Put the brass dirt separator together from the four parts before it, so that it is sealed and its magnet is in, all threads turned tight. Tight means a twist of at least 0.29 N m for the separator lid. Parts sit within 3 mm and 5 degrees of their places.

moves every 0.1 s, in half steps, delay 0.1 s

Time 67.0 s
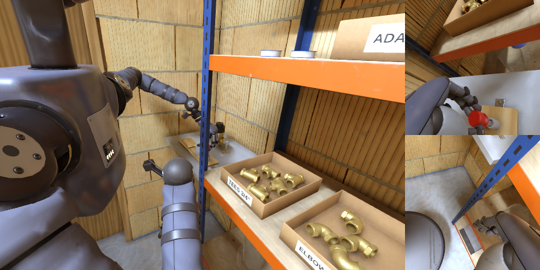C523 R487614353472592474543536582096t515488623i521606624m504606625r487607622l472604602e500588270 L515603463500600500409500541018t515472624i524439626m506439626r490460564l479460558e421525484

L499452498t502477493r500500497l501499498
L501438502r500500497l501499498
L505428509t502477492i497513495r500500497l500499498
L508424522
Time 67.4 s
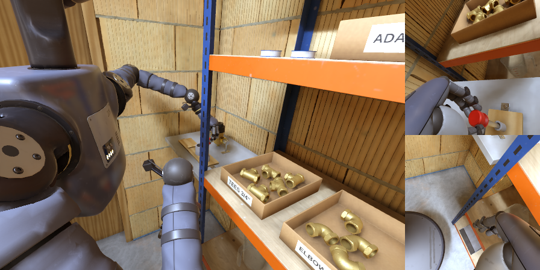C523 R487614353472592474543536582096t515488623i521606624m504606625r487607622l472604602e500588270 L515591463500600500409500541017t515471624i525439626m505440625r490460560l479459555e418522483

L515426542r500499497l500500498
L522432560
L527442572m501511495l500499498
L529450577
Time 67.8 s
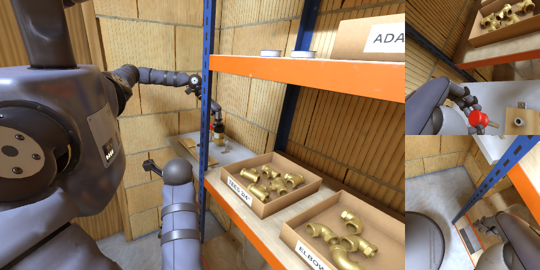C523 R487614353472592474543536582096t515488623i521606624m504606625r487607622l472604602e500588270 L519575474500600500409500541017t515471624i524439626m505440625r490459557l479459552e418522483

L530456582r499499499l500499499
L532460583
L533464585e561532503
L532466583e570524498
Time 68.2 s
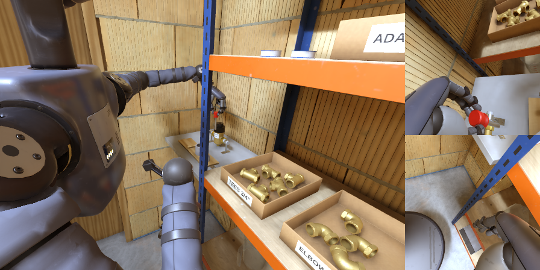C523 R487614353472592474543536582096t515488623i521606624m504606625r487607622l472604602e500588270 L524567490500600500409500541017t515471624i524439626m506439625r490458556l478458551e428529485

L527472574
L524484561
L515498542
L508508525
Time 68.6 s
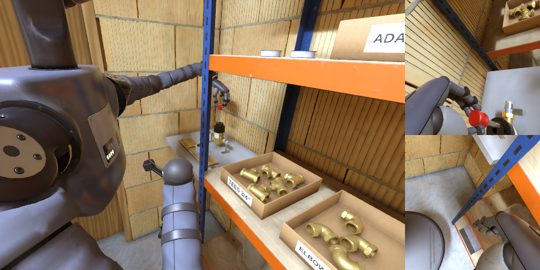C523 R487614353472592474543536582096t515488623i521606624m504606625r487607622l472604602e500589271 L531561507500600499409500541017t515471624i524439626m506439625r490458556l478458551e443533484

L502506511
hold
hold
hold
L504504499503500500500
